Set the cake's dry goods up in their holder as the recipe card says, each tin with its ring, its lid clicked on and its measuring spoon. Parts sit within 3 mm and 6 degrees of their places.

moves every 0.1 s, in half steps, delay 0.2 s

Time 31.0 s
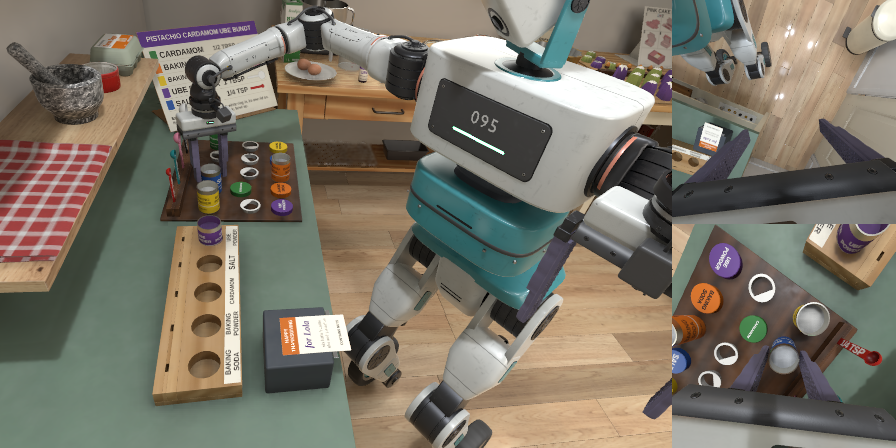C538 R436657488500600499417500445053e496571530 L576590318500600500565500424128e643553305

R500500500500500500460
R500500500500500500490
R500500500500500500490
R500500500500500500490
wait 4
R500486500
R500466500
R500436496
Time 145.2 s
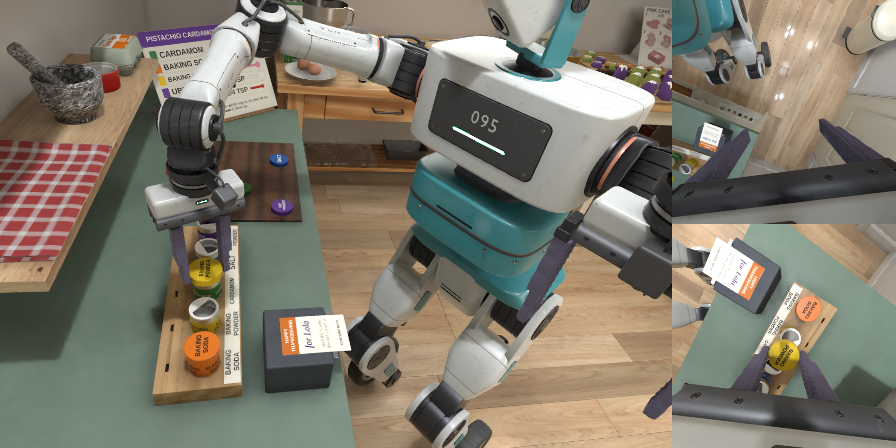C538 R460633378501600500416501446054e471552452 L576590318500600500565500424128e643553305

R496532498
R499520502
hold
R499504502
hold
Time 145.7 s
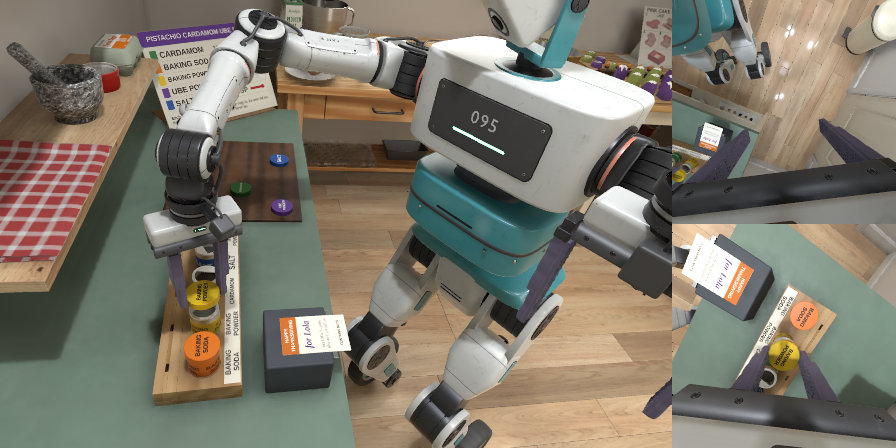C538 R459642374500600500416500446054e472557447 L576590318500600500565500424128e643553305

hold
hold
R500512500
R500526500
R500532500
R501530498
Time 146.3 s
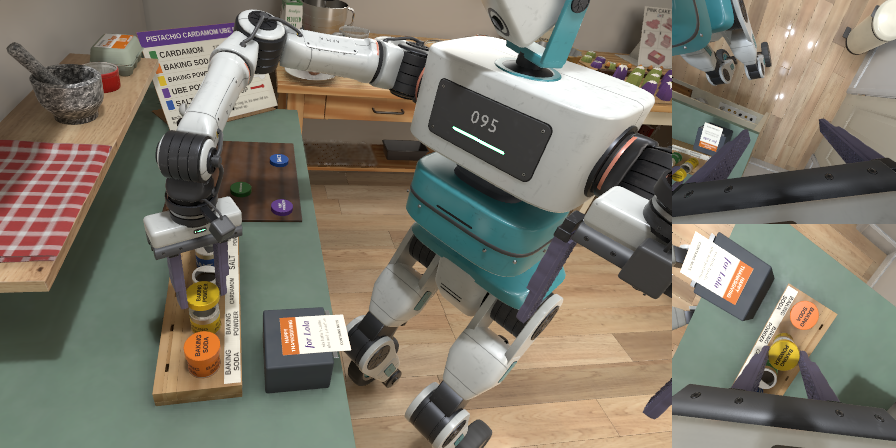C538 R459643374500600500416500446054e472558447 L576590318500600500565500424128e643553305

R501526498
R500522500
R500518500
R500516500
hold
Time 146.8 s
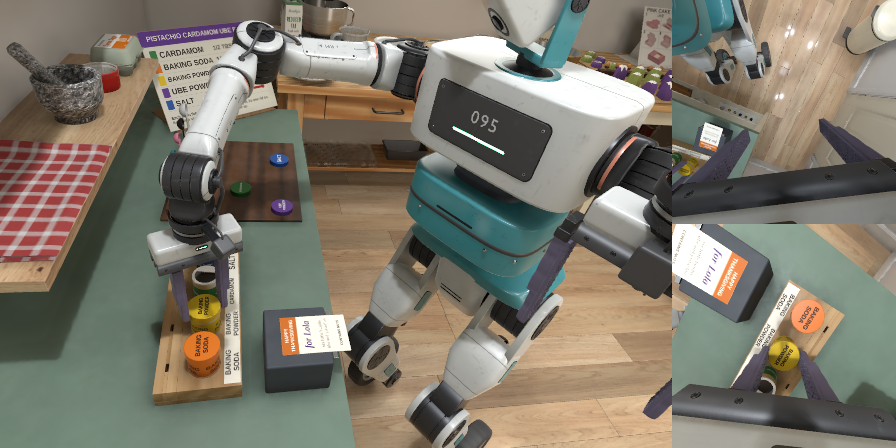C538 R459651374500600500416500446054e471562446 L576590318500600500565500424128e643553305

hold
R500508500500500500514
R500502500500500500512
hold
hold
hold
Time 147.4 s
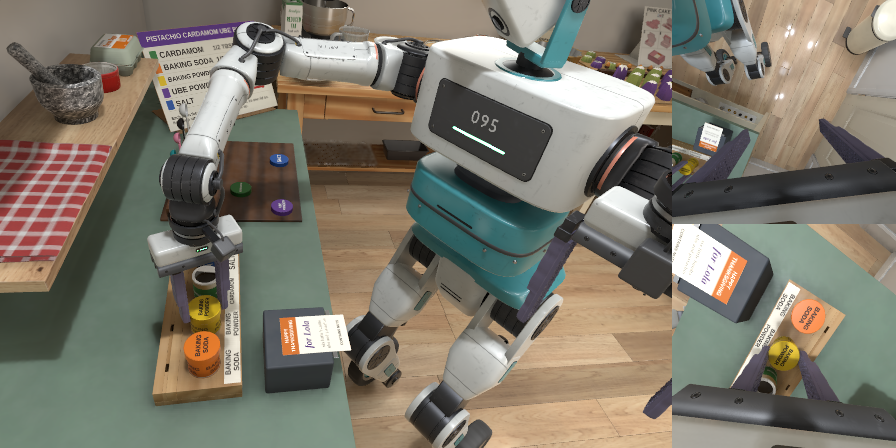C538 R459651374500600500416500446054e471562446 L576590318500600500565500424128e643553305

R500498500
hold
hold
hold
hold
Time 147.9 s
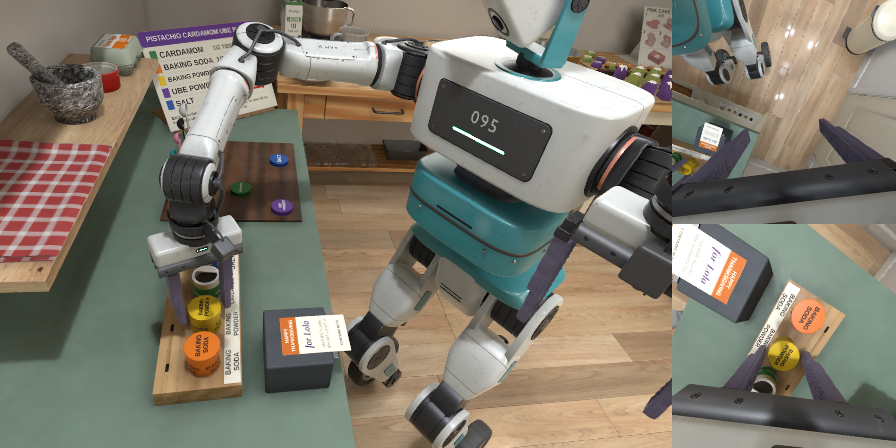C538 R459651374500600500416500446066e471562446 L576590318500600500565500424128e643553305

R500486500
R500472504
R499464524
R498462548e491468549
R495472576
R495484598501498498500
